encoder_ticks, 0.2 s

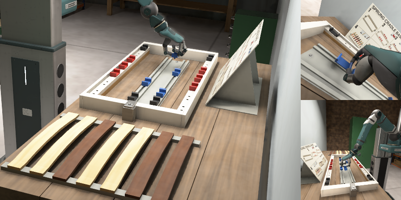R joints 85 51 107 -19 6, 128 -578 68, 7 -6 -100, 0 -100 6, 11, tips 17 28 107, 18 64 108, 7 44 67. Torso joints 716. Base. Camera -1661 -948 649, 89 23 -40, 28 -96 7
3016,2630,3265,1836,2114,11,17,28,107,18,64,108,7,44,67,716,0,0,2048

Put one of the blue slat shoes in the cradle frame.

3013,2679,3127,1930,2113,0,17,34,104,19,56,105,7,44,64,716,0,0,2048
